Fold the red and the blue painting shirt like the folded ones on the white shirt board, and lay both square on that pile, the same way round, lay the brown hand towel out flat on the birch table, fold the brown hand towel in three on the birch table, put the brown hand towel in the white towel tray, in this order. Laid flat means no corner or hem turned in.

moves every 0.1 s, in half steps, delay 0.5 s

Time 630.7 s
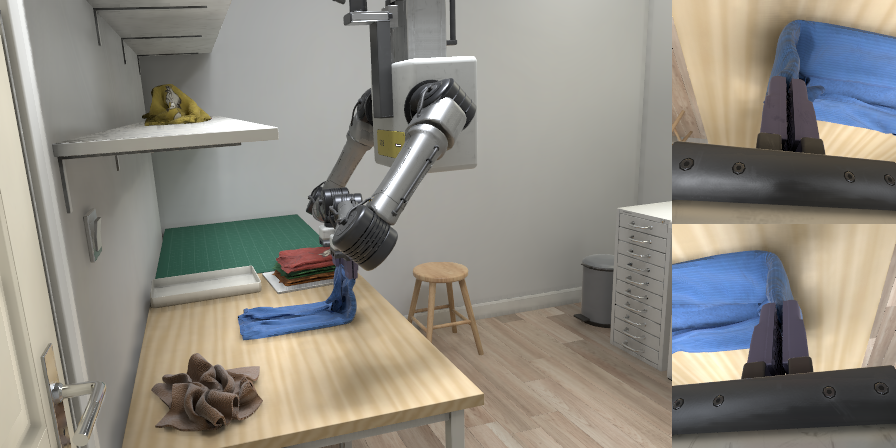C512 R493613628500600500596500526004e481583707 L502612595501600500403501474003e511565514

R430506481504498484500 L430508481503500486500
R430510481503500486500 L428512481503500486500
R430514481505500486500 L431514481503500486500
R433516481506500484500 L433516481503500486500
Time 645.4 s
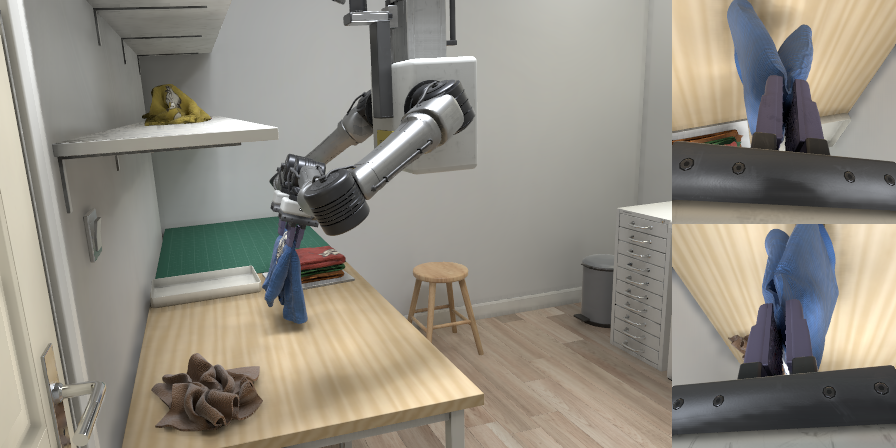C512 R459586618472596492592529525008e457563699 L468586586472596493408471475007e499547510

hold
hold
R500492500e500492500 L500492500e498488500
R500476500e500476500 L500476500e498472500
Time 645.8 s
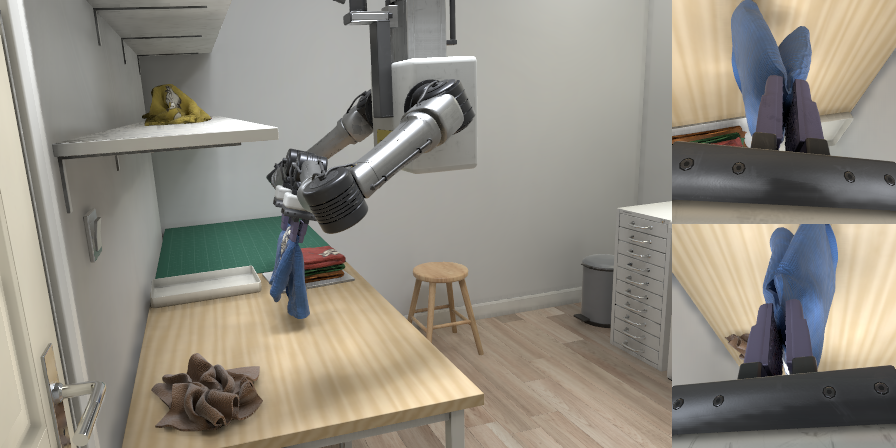C512 R461584618474596493593527526008e455560699 L470584586474596493407473475007e498546510

R500460500e500462500 L500460500e500460500
R500452500e498454500 L500452500e500456500
R500450500e498454500 L500452500e498454500
R500456500e500458500 L500456500e500456500
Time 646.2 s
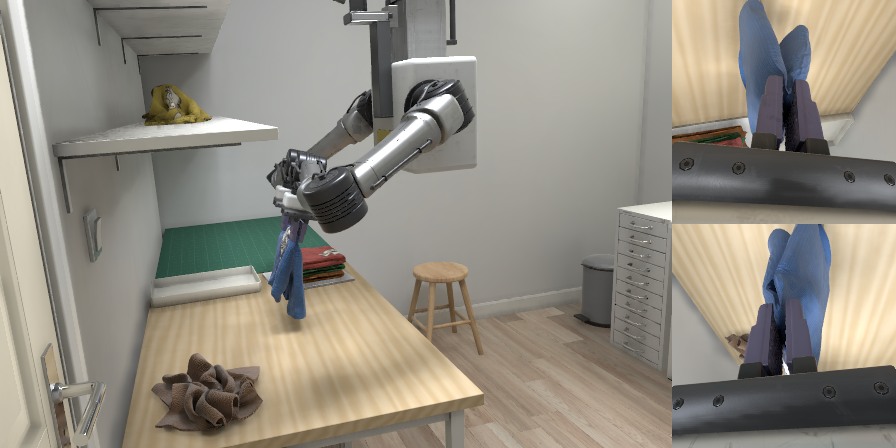C512 R461584618474596493593527526008e455560699 L470584586474596493407473475007e498546510

R500470500e504462502 L500468498e502464500
R500486500 Le502478500
L500498500
hold
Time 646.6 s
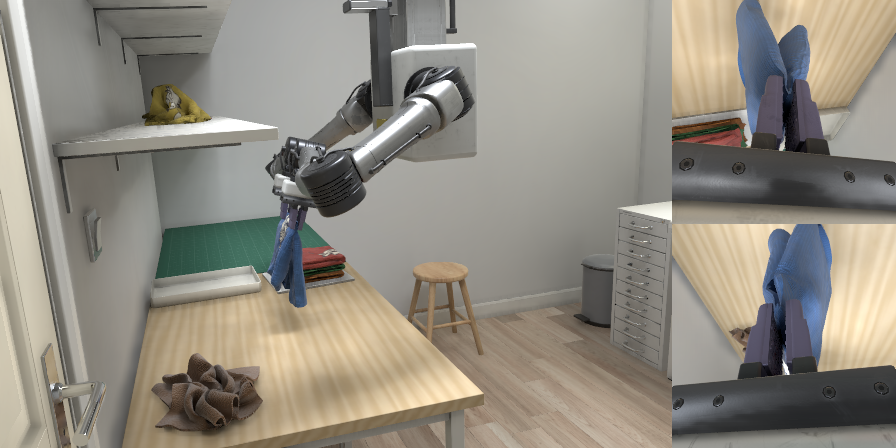C512 R461575618474596493593527526008e454552698 L470575587474596493407473475007e498538510

hold
hold
hold
hold
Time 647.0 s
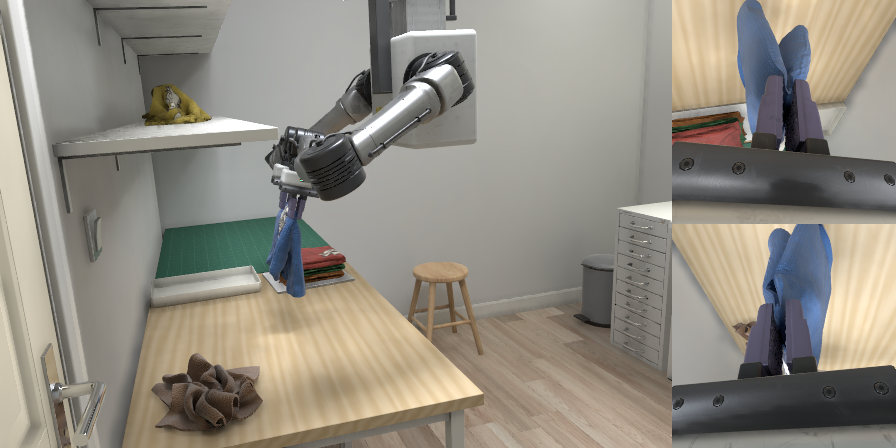C512 R461569618474596493593527526008e455545699 L470570586474596493407473475007e498530510

hold
hold
B500498500
B500492500
